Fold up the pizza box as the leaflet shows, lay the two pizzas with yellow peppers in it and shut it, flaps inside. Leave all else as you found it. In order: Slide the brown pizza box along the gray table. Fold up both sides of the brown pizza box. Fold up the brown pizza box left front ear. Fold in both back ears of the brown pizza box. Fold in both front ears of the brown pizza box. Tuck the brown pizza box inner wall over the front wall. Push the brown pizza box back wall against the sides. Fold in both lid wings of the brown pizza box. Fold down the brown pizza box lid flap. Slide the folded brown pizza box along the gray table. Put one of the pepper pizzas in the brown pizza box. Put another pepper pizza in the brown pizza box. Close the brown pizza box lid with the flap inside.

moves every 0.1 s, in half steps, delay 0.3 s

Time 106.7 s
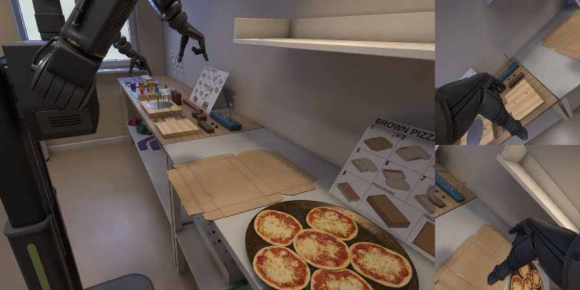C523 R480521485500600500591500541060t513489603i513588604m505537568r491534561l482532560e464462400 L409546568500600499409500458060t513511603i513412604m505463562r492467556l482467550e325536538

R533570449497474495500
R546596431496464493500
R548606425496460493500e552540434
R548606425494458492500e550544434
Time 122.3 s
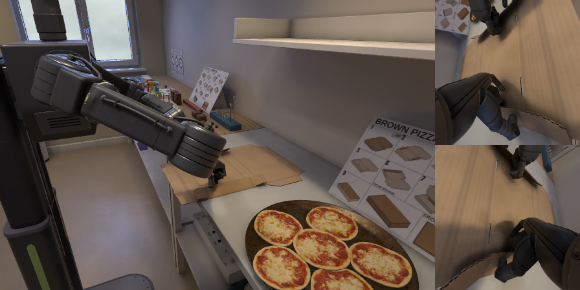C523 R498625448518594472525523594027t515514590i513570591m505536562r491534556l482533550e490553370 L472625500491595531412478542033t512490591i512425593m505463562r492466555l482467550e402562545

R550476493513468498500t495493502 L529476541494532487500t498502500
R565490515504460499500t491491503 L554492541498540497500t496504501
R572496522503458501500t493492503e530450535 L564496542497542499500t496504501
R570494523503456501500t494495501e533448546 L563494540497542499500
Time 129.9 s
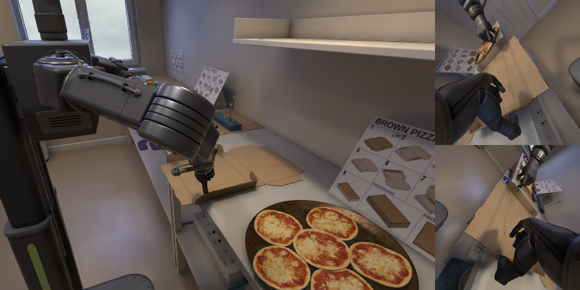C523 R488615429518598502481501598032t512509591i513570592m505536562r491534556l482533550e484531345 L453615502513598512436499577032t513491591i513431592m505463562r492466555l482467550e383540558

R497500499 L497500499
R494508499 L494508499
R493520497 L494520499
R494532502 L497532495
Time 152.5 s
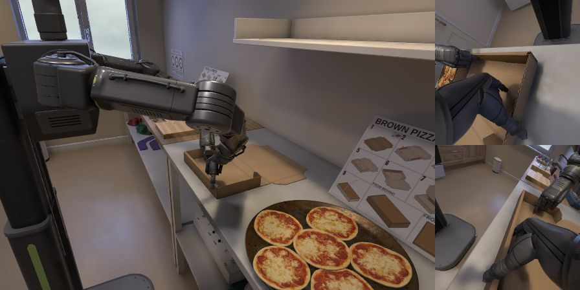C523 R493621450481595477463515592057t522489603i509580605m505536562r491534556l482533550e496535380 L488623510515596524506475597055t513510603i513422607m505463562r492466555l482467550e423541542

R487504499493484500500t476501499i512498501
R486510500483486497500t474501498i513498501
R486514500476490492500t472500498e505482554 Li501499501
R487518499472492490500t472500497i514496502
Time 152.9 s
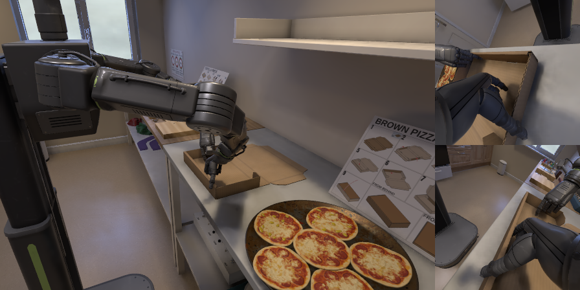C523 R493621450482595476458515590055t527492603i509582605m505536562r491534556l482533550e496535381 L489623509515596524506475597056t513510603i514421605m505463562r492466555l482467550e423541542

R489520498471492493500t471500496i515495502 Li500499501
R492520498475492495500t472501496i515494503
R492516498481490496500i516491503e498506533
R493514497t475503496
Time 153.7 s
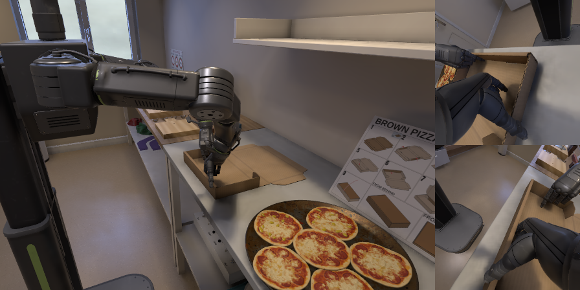C523 R492622450489591461465533588059t519489603i509584604m505536562r491534556l482533550e497531389 L488623509515596524506475597055t513510603i513422606m505463562r492466555l482467550e424541541

Rt480507499
Rt481507499 Li502497500
Rt481507499
Rt482506500
Rt483506500 Li502498500
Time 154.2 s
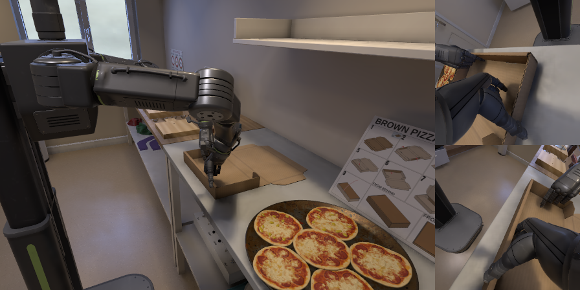C523 R492622450489592461465533588058t520489603i510584605m505536562r491534556l482533550e497531389 L488623509515596524506475597055t513510603i513421606m505463562r492466555l482467550e424542541

Rt484506500
Rt485505500
Rt487505500
Li501499500
Rt488505500
Rt488504500
Rt489504500 Li501500501
Rt490503500 Li501501501
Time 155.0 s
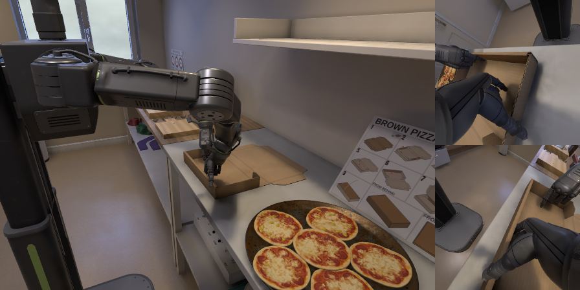C523 R493622450489591461464533587057t523490603i512584605m505536562r491534556l482533550e497531389 L488623509515596524506475597055t513510603i513421605m505463562r492466555l482467550e424541541

hold
Rt489503500
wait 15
Rt488504501
Li500499500
hold
hold
Rt489503500
R489516491 Li501500500
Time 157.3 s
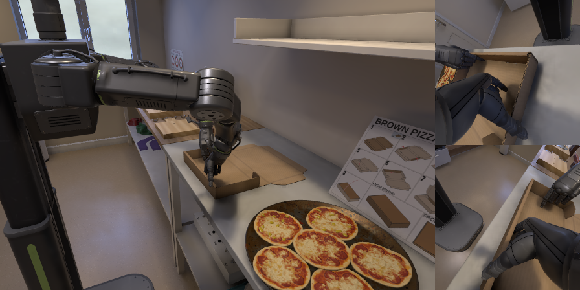C523 R493622450490591460464534587057t524490603i512583605m505536562r491534556l482533550e497531390 L488623509515596524506475597055t513510603i513421606m505463562r492466555l482467550e424541541

Rt489503500
hold
hold
hold
Li501501501
hold
hold
hold
hold
hold
hold
Li501500500
hold
Li501499500
hold
hold
hold
hold
hold
Li501499500
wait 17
Li501499500
hold
hold
hold
hold
hold
hold
hold
hold
hold
hold
R486514490497496502500
R483510489503504501500
R482508488507510500500t489503500e500506471 Li501500500
R483506489508514497500e500508467
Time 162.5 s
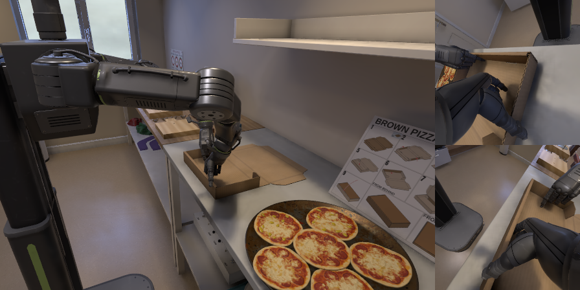C523 R493622450490591460464534587057t524491602i512583605m505536562r491534556l482533550e497531389 L488623510515596524506475597056t513510603i513421606m505463562r492466555l482467550e423541541

R489508491502520499500e499510477
R493510493494526499500t489504501i511492502e498510487 Li501502501
R497512492488530501500i509492501e498512494 Li501503501
R497512492486530500500t492503500i506492501 Li500504501
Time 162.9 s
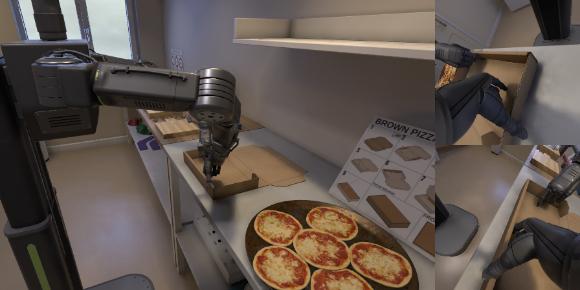C523 R491622449488594467475530592056t522490602i517582606m505536562r491534556l482533550e497530384 L488623509515596523506476597056t513510603i513419605m505463562r492466555l482467550e423542542

R497512492488520501500t495503500i504493501 L499524506509494499500
Ri500493501 L499516506510490501500i501505501
Rt497502500i498493501 L496492505510482501500
Rt499501500i496493501 L492464503510476501500e494458516
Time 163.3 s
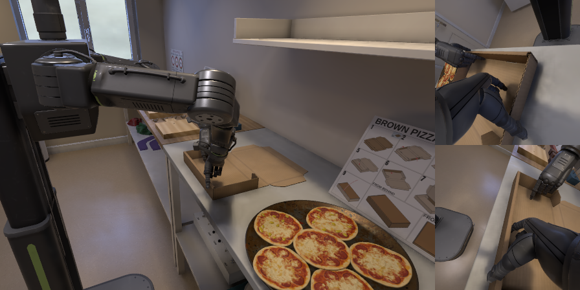C523 R491622449483592466491533594055t514491603i523582606m505536562r491534556l482533550e497531383 L488623509515596523506475597056t513510603i513419605m505463562r492466555l482467550e423542542

Rt498501500i495494501 L485440488500470500500e479452526
R496512491t499501500i494494501 L478426467489468498500i500493499e469454530
Ri492494501 L470438443479466497500i499489498e467468527
Rt498501500i493494501 L465456429476468497500i499489498
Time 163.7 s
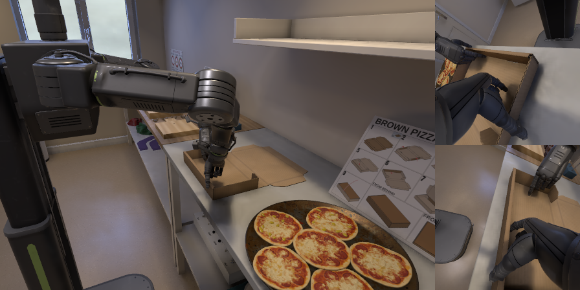C523 R491622449481592465495534594053t512493602i524581606m505536562r491534556l482533550e497530383 L487622510513596527498473596054t513510603i514423606m505463562r492466555l482467550e422539543

Ri493494501 L460476421474468498500i499494498
Rt498500501i493494501 L459490417476468499500
Rt499500500 L459506417474466500500
Rt498501500i495495500 L461516423476468499500e494512502
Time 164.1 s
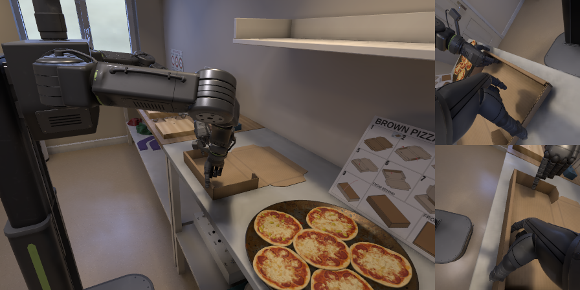C523 R491622449481592465495534594053t512493602i519581606m505536562r491534556l482533550e497530383 L483611503510597520479482596059t513510603i513414605m505463562r492466555l482467550e417532548

Rt496502500i496496500 L472516444480478499500e495508503
Ri496497500 Li500496499e500504500
Rt499501500i496497500
hold
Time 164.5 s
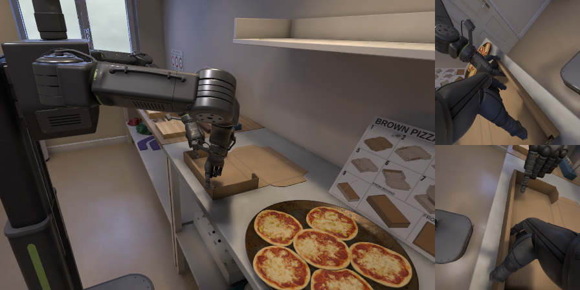C523 R491622449481592466495534594052t512493603i515580606m505536562r491534556l482533550e497530383 L476610489508599508460496592058t513510603i513415605m505463562r492466555l482467550e414533549

Ri497497500
Rt499500500i497498500
hold
Ri498499500 L501500497
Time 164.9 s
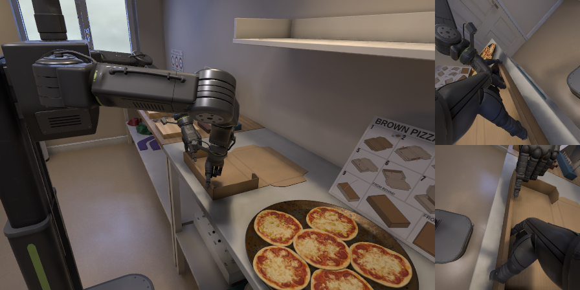C523 R491622449481592465495534594052t512493603i513580606m505536562r491534556l482533550e497530383 L474611485508600503456501590060t513510603i513412604m505463562r492466555l482467550e414533550

L502500496
Rt499501500
Ri498499500
Ri498500500
Rt499500500
hold
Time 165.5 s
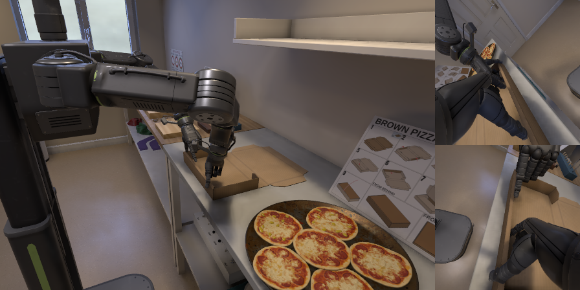C523 R491622449482592466494534594052t512493603i512580606m505536562r491534556l482533550e497530383 L474611485508600503456501590060t513510603i513412604m505463562r492466555l482467550e414533549

Rt500500501i499501499
Rt500501500
Rt500501500i499502499
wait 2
Ri498501500
Ri498500500
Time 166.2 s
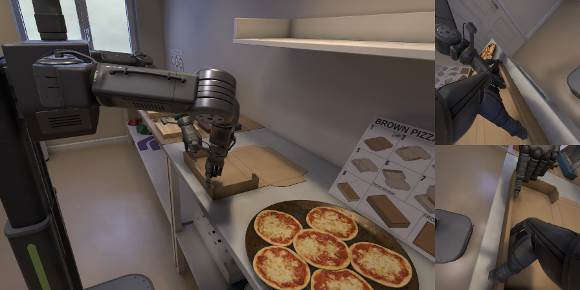C523 R491622449482592466494534594052t513494603i513581605m505536562r491534556l482533550e497530383 L474612485508600503456501590060t513510603i513412604m505463562r492466555l482467550e415533549

Rt499500500i499500500
hold
Ri499500500
Ri499499500
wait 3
Ri499498500
hold
Ri499498501
Ri499497501
Ri499496501
hold
hold
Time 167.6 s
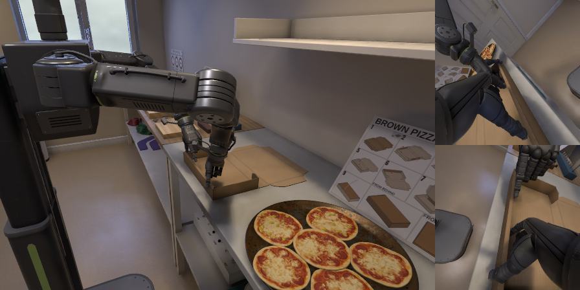C523 R491622449482592466495534594052t514493603i513580606m505536562r491534556l482533550e497530383 L474612485508600503456501590060t513510603i513412604m505463562r492466555l482467550e414533549

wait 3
Ri498497501
hold
L501504497
Rt498500500 L498512497500504500500
Rt499500500i499498500 L497518495
Ri499499500 L497520495500504500500
Rt500501500i499501499 L499520496
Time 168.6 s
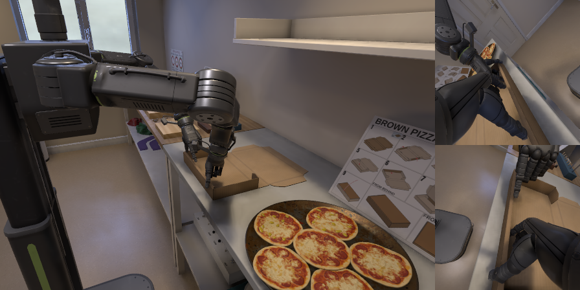C523 R491622449482592466495534594052t513493603i513579606m505536562r491534556l482533550e497530382 L474612485508600503456501590060t513510603i513412604m505463562r492466555l482467550e415533549

Rt501500500 L501520497
R497512492501494502500i498502499 L500524500
R496506493509482503500t500498500 L500528500
R495504496514478503500t499497501 L499528503t501497501
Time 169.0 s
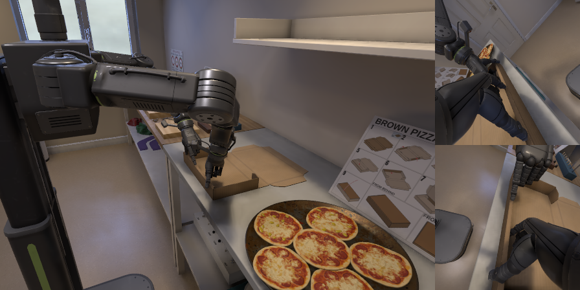C523 R491622449482592466495534594052t514493603i513581606m505536562r491534556l482533550e497530382 L474615484508600503458501591062t512512603i513412604m505463562r492466555l482467550e415535549

R496500498514482503500t498497500i501500500 Li501499500
R496498501511482502500t499498500i503499501 Lt502495502
R491498501504476502500i504498501 L499524503t503495502
R488500501501472502500t498499500i505498501 Lt503494502i502499500
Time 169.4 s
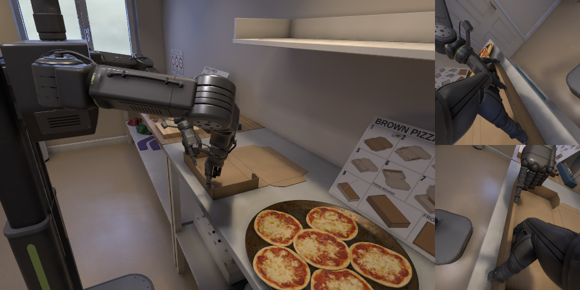C523 R490622448483594470486528595056t514491603i509583605m505536562r491534556l482533550e497533380 L474615484509600503458501591063t511514602i512412604m505463562r492466555l482467550e415536548

R484500498499472503500i506497501 L498522501
R483502497499478503500t493500500 L497520502t502493503
R483502497497486502500t489502500i507497502 L496518501501500502500t502492503
R486504497493496500500t487502500i508497502
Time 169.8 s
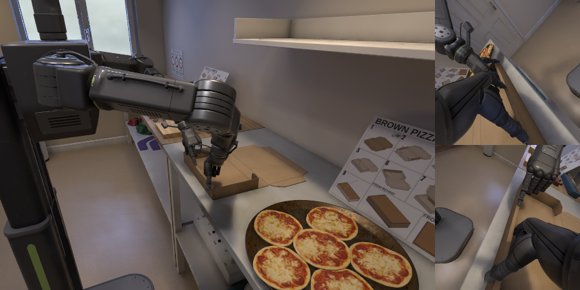C523 R491622449487595472476525594059t519488603i509583605m505536562r491534556l482533550e496534379 L474615484509600503458501591064t512514602i513411604m505463562r492466555l482467550e415536549

R489504498489506502500t486502500i509496502e503488519 Lt502492503i499499500
R491506497488514501500t485502499e503488519 L498520501t502491503
R493508497488518501500t485502499i510496502e502492518 Li499500500
R497508495491524501500t487503499i511496502e501494509 L498522501
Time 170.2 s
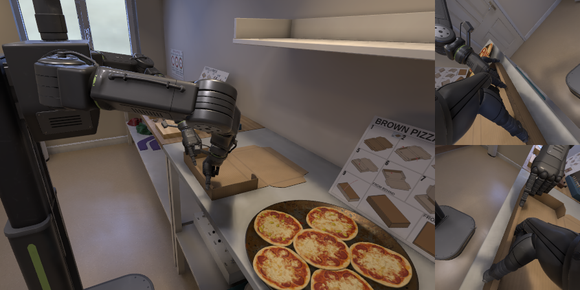C523 R490622448488594470475527593058t519489603i509583605m505536562r491534556l482533550e497534380 L474615484508600503458501591063t513513602i514411604m505463562r492466555l482467550e415536549

R501506494494530502500t489502499e499500496 L498526501t502491503
R501506494495528503500 L500530500
Rt493502499i507495501 L500532500
Rt496502499i506495501 Lt503490503
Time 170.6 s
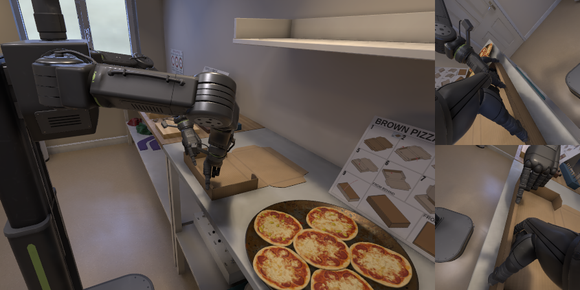C523 R490622448484594468489530595057t511490603i513583605m505536562r491534556l482533550e497532381 L474615484508600503458500591062t512512603i513410604m505463562r492466555l482467550e415536549

Rt498502500i503495501
Lt504489503i501501500
R498506497t499502500i501495501
Rt500503500i501494501 Li501501501
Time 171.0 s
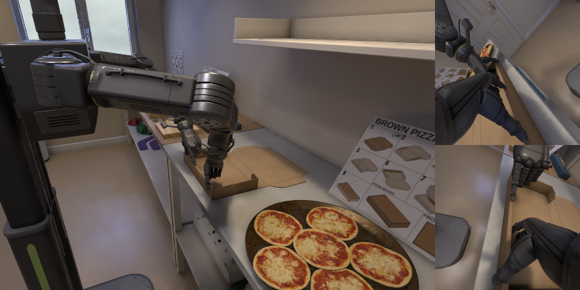C523 R490622448480593470499531595055t506492602i517583606m505536562r491534556l482533550e497532379 L474615484509600504458501591063t511512602i512410603m505463562r492466555l482467550e415536548

Rt501503500i501494501 Lt505488504
Ri500493502 Lt505487504i501502501
R501506497498498501500t501501501
Rt501500500i500492501 Lt505487504
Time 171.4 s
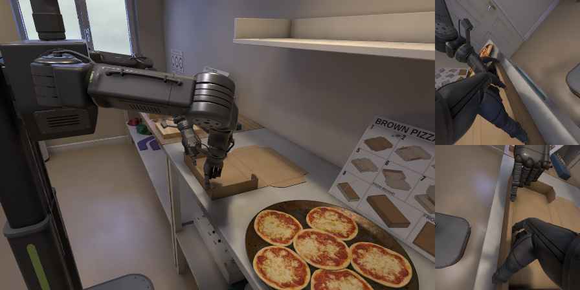C523 R490622448480593469498531595054t507493602i517583605m505536562r491534556l482533550e497532379 L474615484509600504458500591063t511513602i512410603m505463562r492466555l482467550e415536548

Rt501500500i501493501 L501532502t505487504i501503501
R499506496
Rt501497501i500494501 Lt505486504
Rt502496501 Lt505486504i501504502
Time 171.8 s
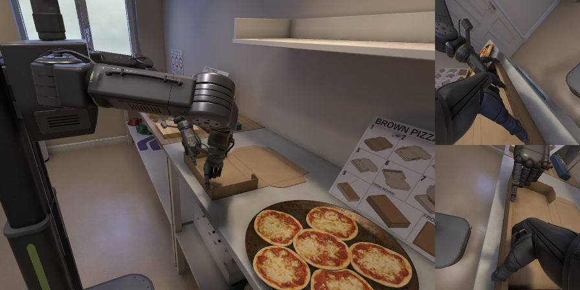C523 R490622448480593470498531595053t509494603i516582606m505536562r491534556l482533550e497532379 L474615484509600503459501591063t512512603i512410603m505463562r492466555l482467550e415536548

Rt503496500i500494501
Rt503498500i499494501 Lt505486504i501505502
Li501505501
Ri499493501 Lt506485503
hold
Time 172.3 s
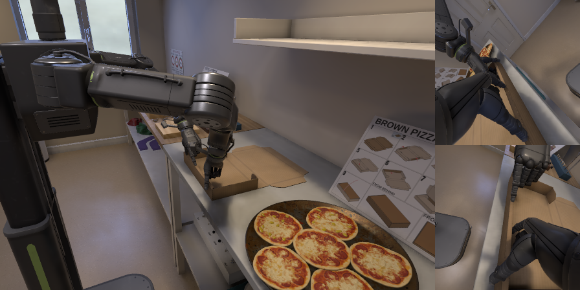C523 R490622448480593470498531595056t511490603i515582606m505536562r491534556l482533550e497532379 L474615484509600504459500591062t512512603i513410603m505463562r492466555l482467550e415536548

Ri499494501 Li501506502
Lt505484504i500507503
Lt505483504i500509503
Ri500494501 Li500511503
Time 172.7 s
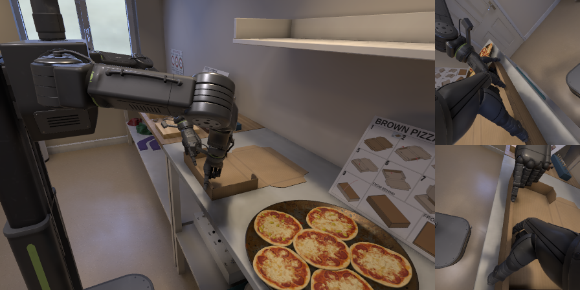C523 R490622448480593469498531595057t512489603i513581606m505536562r491534556l482533550e497532379 L474615484509600504459500591063t513512603i513410603m505463562r492466555l482467550e416536548

Lt506483504i501511503
Lt506482504i501512503
Li501513503
Li501514503
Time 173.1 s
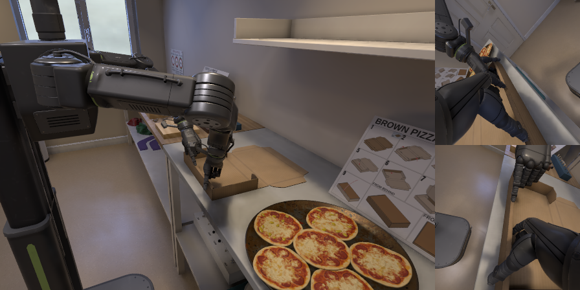C523 R490622448480593469498531595057t512489603i513581606m505536562r491534556l482533550e497532379 L474615484509600504459500591063t512512602i513410603m505463562r492466555l482467550e415536548

Lt506481505
Lt506480505
Li501514504
hold
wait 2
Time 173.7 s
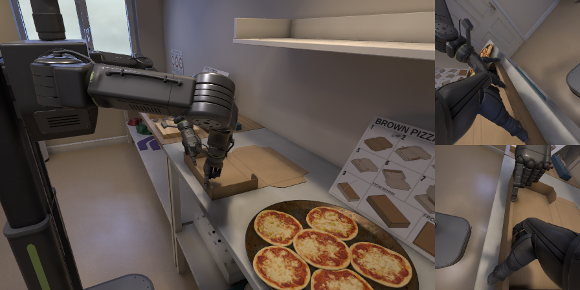C523 R490622448480593469498531595057t512489603i513581606m505536562r491534556l482533550e497532379 L474615484509600503459501591063t513512603i513410603m505463562r492466555l482467550e415536548

Lt505481504
hold
Ri500495501 Li500514503
Lt504480504
Ri501495501
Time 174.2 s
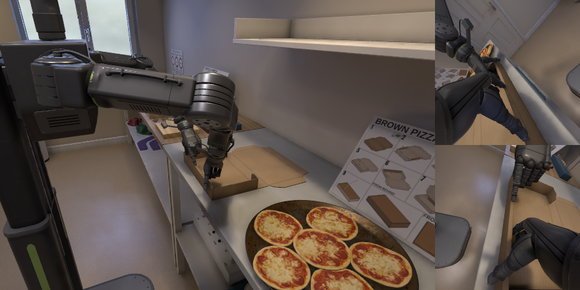C523 R490622448480593469498531595057t512489603i513581606m505536562r491534556l482533550e497532379 L474615484509600503459501591062t513512603i513410604m505463562r492466555l482467550e415536548

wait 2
Ri501496501
hold
Lt505479505
hold
Ri501497500
hold
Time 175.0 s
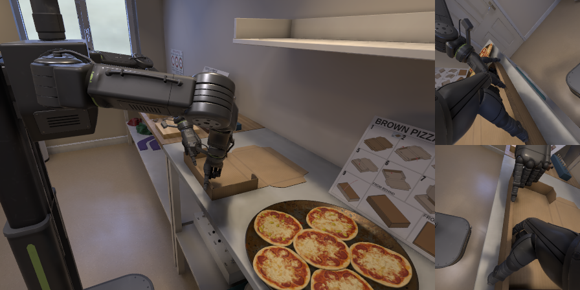C523 R490622448480593469498531595057t512489603i513581606m505536562r491534556l482533550e497532379 L474615484509600503459501591063t513512603i513410603m505463562r492466555l482467550e415536548

Ri501498500
Li501514504
Lt504481505
Ri500497501
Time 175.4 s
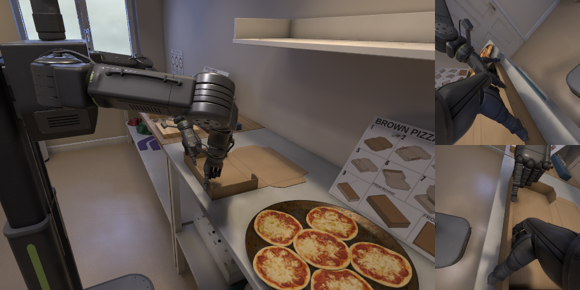C523 R490622448480593469498531595057t512489603i513581605m505536562r491534556l482533550e497532379 L474615484509600503459501591062t513511603i513410603m505463562r492466555l482467550e415536548

Ri500496501
hold
Ri501496501 Lt503482504
hold
Li501514503
hold
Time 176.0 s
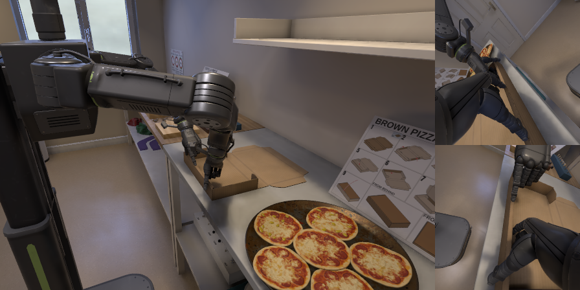C523 R490622448480593469498531595057t512489603i513581606m505536562r491534556l482533550e497532379 L474615484509600503459501591062t513511603i513410604m505463562r492466555l482467550e415536548

hold
hold
hold
hold
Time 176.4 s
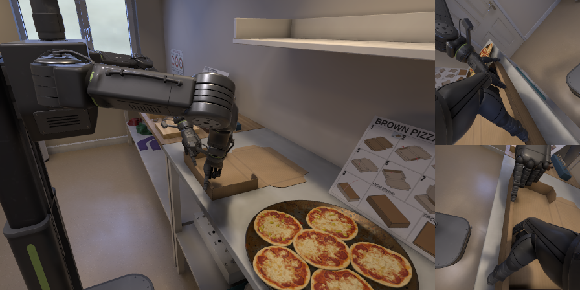C523 R490622448480593469498531595057t512489603i513581606m505536562r491534556l482533550e497532379 L474615484509600503458501591062t513512603i513411604m505463562r492466555l482467550e415536548

Ri501497501
Lt503480504
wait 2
Ri500498500
Ri500499500
Lt503479504
R500506500499492503500i501500500 L499530503
R498506501502484503500 L499526503499502503500
R497504502505476504500 L499522503
R494502502505472504500 L499518503
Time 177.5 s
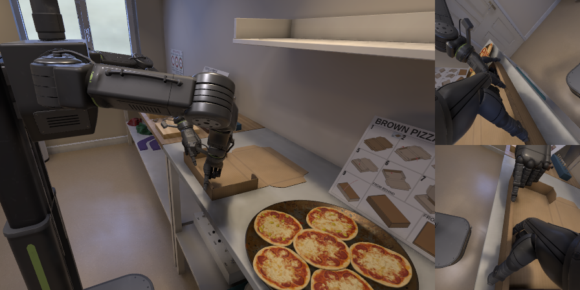C523 R490622448480593469498531595057t512489603i513581606m505536562r491534556l482533550e497532379 L474615484509600503458501591062t513512603i513411603m505463562r492466555l482467550e415536548

R493500500507470507500 L498516501
R491496501511468512500 L497514502t501481504
R488494501514468514500i505500500 Lt500482504
R487492499517468515500t494501500i506500501 Lt500484503
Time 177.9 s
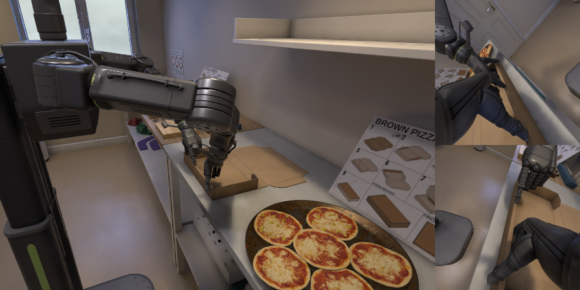C523 R490622448483594470485528595057t514489603i510581605m505536562r491534556l482533550e496534379 L474615484508600503459500591062t514511603i513411603m505463562r492466555l482467550e415536549

R486490497518468512500t490501500i507500501 Lt499485503
R486492497516470509500t488501500i508500501
R487492499510474508500t487500500i509499501 L498516501t499486503i499513503
R487494499504476507500t482500500i510499501 L498520501500500500500t498487503i498513503
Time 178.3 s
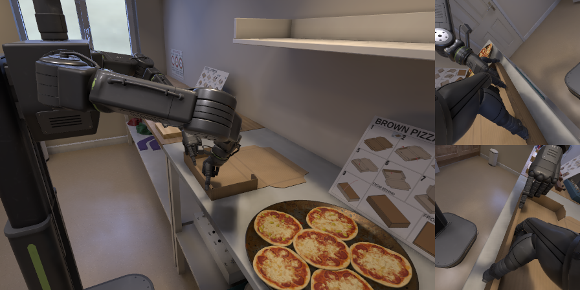C523 R489622448481595475467518593057t524489603i509582605m505536562r491534556l482533550e495539376 L474615484508600503459500591060t514510603i514411604m505463562r492466555l482467550e415535549

R488498501497482502500t479500500i511499501 L498524501t497487503
R487502502487486499500t475499500e505490530 L499530503t496488503
R487506502479490494500t473499499i512498502e508486545 L499534503i497512502
R488510501477490494500t471499498i513497502e508488552 L501536504
